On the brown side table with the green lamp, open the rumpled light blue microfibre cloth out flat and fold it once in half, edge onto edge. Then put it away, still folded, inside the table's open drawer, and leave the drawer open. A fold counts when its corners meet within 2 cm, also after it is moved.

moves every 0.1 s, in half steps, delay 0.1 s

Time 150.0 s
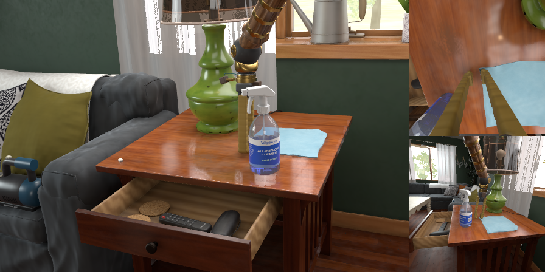C519 R529630599496600491541510590026

R542478516499526498503
R552488518501534497500
R554492517501536497500
R557494518501536497500
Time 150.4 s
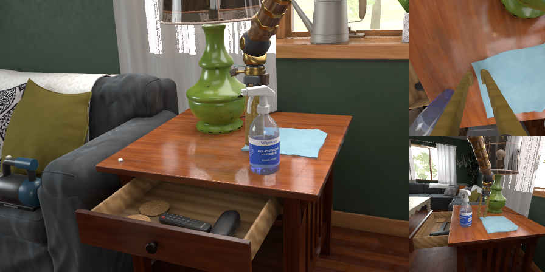C519 R540626602495600492561509578029

R555496519501536497500
R555496519501536497500
R555494519501536497500
R555494519500536496500
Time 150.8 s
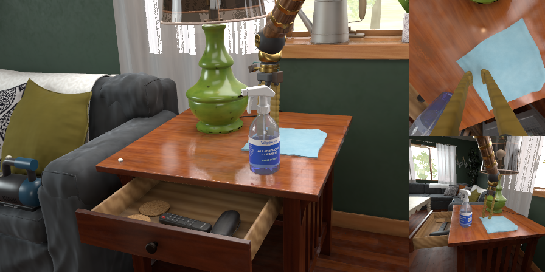C519 R550625606495600494578508562029

R555494519500536496503
R555494519503534496500
R555494519503534496504
R557496518501536497500
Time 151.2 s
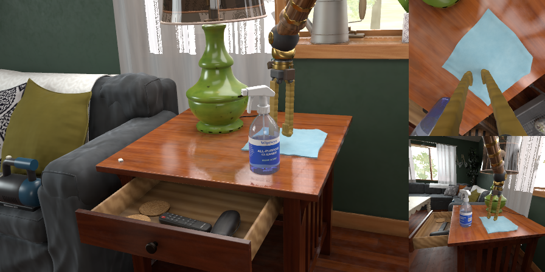C519 R562624610495600496592506539029

R557496518501536497504
R555494519503536496500
R555494519502536495500
R554494517500536496500
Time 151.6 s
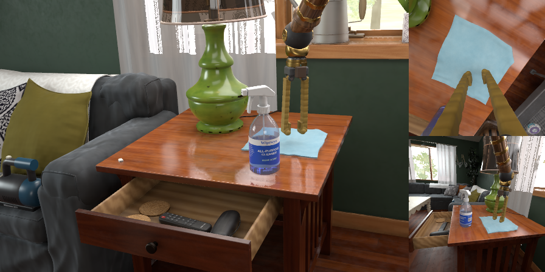C519 R574623614496600498599504513033

R557496518501536497500
R558496520501536497500
R555494519501534497500
R555494519503534496500
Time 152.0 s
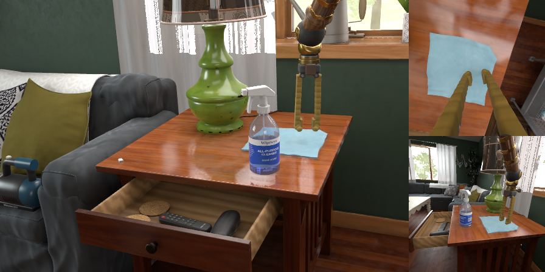C519 R586622618498600498599502486033

R554494517503534496500
R546496514501532497500
R540496513501526497500
R523498509501514497500
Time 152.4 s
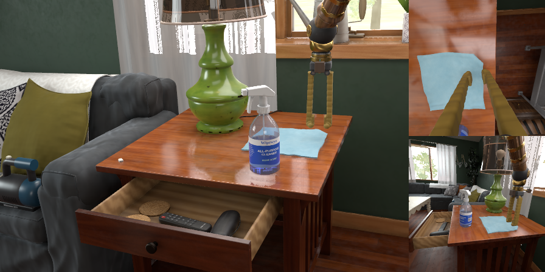C519 R597622621499600500593501462033

R506498503
hold
hold
hold
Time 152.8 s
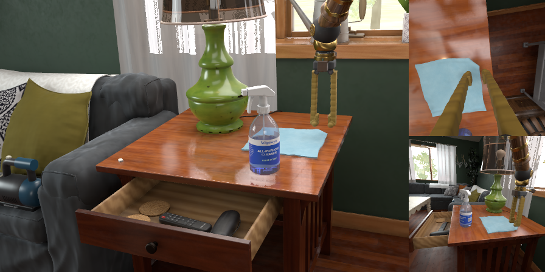C519 R599621622500600500591500459033

R498520496
R495540496
R496548497
R497542499
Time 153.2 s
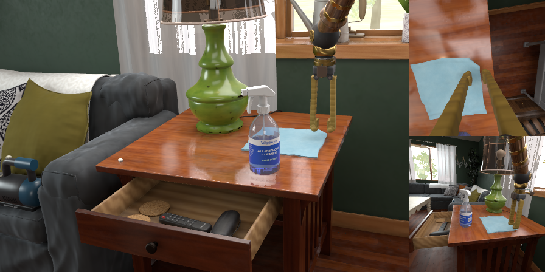C519 R598628622500600500591500459033

R499534498
R500522500
hold
R502506499500502500467
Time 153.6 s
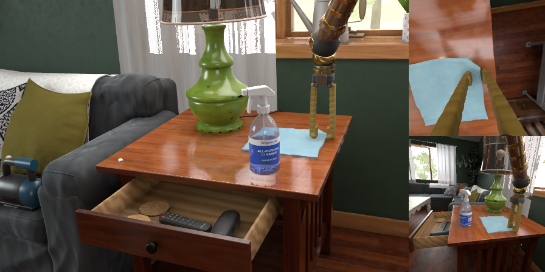C519 R598632621500600500591500459033

hold
hold
R500506500
hold
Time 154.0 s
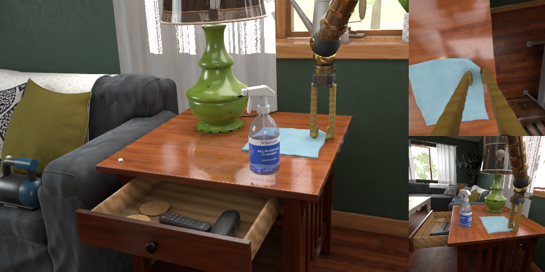C519 R598633622499600500591501458022

hold
hold
hold
hold
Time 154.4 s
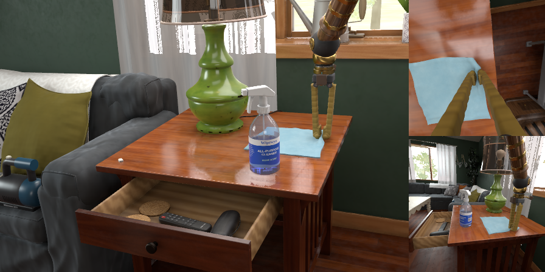C519 R598633622500600500591501458005

hold
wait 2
R501494497508500494500
R499480498518500491500
R496468497523500488500
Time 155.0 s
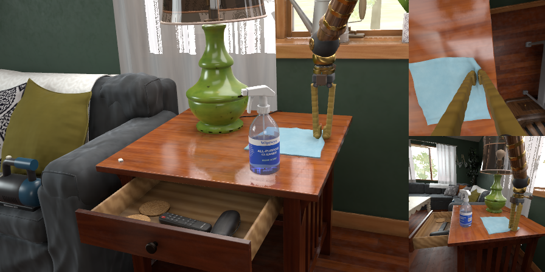C519 R598631621502600504591500458004

R496464497525500487500
R496464500524500490500
R495470498520498492500
R497480499512498494500
